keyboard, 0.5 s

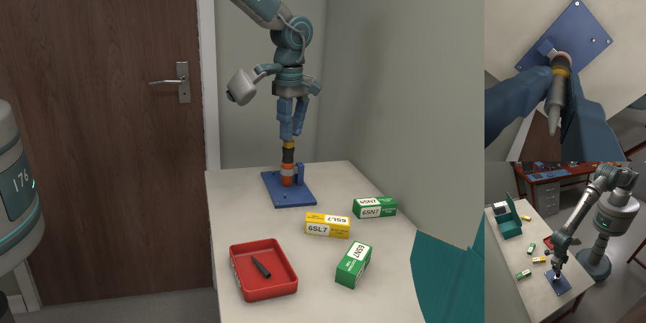R 111 317 841, 0 100 0, -80 0 -60, 16. Camera 478, 0 42 91, 100 1 0

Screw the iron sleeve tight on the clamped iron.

> d1 w8 e62 x16
